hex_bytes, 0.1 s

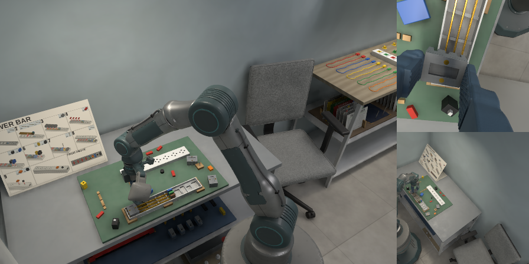R -208 956 762, 6 99 -12, 48 -14 -87, 47. Base. Camera 1862, 1 64 77, 100 -1 0

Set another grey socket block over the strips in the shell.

81081188F7FE8077F7916800800800
